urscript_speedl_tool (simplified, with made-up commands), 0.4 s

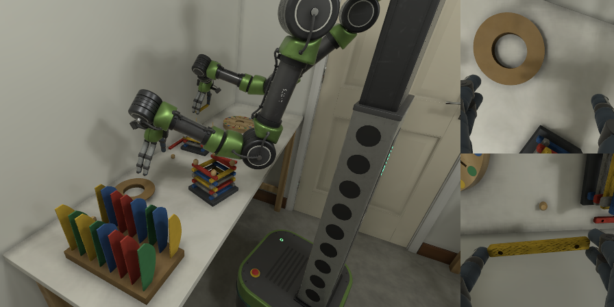R -119 462 1277, -15 99 7, -39 1 -92, 117, tips 0 -67 145, 12 68 147, -12 66 147. L -242 478 772, -17 98 6, 25 -1 97, 126, tips 0 75 145, 12 -74 146, -12 -74 147. Base. Camera 1381, 3 50 87, 100 -5 0

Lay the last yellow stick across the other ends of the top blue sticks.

right: speedl(in_tool([0.020, 0.253, -0.034, -0.01, 0.00, 0.03]), a=5)
right: rq_move(48)
right: set_thumb([0.000, 0.000, 0.000])
right: set_index([0.000, 0.000, 0.000])
right: set_middle([0.000, 0.000, 0.000])
left: speedl(in_tool([0.000, 0.000, 0.000, 0.00, 0.00, 0.00]), a=5)
left: rq_move(0)
left: set_thumb([0.000, 0.000, 0.000])
left: set_index([0.000, 0.000, 0.000])
left: set_middle([0.000, 0.000, 0.000])
set_base([0.000, 0.000, 0.000])
